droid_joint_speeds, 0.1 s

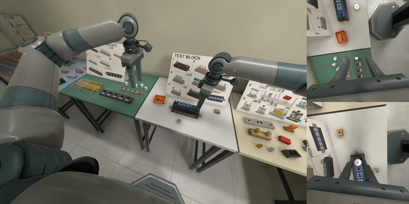R joints 96 26 -96 100 -85 86 -1, 600 -88 866, 0 -1 -100, -96 27 0, 37. L joints 100 51 -82 112 102 -102 -29, 545 281 978, 0 0 -100, -100 1 0, 63. Torso joints 593. Camera 131 29 1318, 65 24 -73, 35 -94 0

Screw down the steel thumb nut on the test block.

[-0.06, 0.02, 0.09, -0.01, -0.02, 0.04, -2.15, 0.71, 0.00, 0.00, 0.00, 0.00, 0.00, 0.00, 0.00, 0.51, 0.000]
